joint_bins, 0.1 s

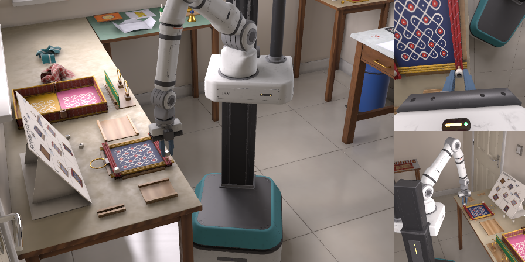R joints 32 46 120 -1 14 -61, 429 -234 60, -1 0 -100, -48 88 1, 19. Torso joints 573. Base. Camera 1871 86 1037, -85 -12 -52, -13 99 -2

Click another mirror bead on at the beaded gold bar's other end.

128 129 128 128 127 128 1 128 128 128 128
